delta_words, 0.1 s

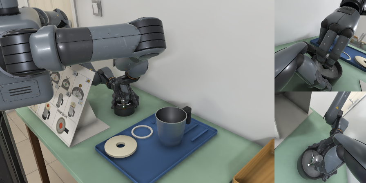R -85 554 1013, 0 100 0, -58 0 81, 29, tips 16 25 123, 26 70 124, 6 69 124, -14 42 56. L -82 594 1029, 2 55 -83, -99 10 4, 92, tips 16 8 123, 29 -104 124, 6 -98 126, -14 -43 56. Base. Camera 618, -2 45 89, 100 4 0

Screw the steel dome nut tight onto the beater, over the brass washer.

R right 2 down 1 near 1 tipnear 1 ccw 17t501500499i500501500m500501500r500500500 L down 4 tipleft 1 close 15t501476502i499512503m500509500r500500500 B500500500
